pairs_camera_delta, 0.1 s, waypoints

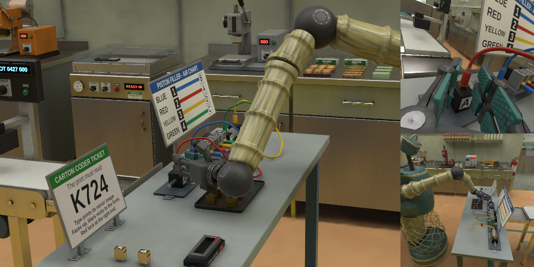R -44 78 1692, -55 -14 82, 83 -17 53, 28. Camera 617, -3 -96 -27

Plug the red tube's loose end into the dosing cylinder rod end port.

position x=+7 y=-3 z=-13 rotation rx=-3.7 ry=-0.1 rz=-2.4
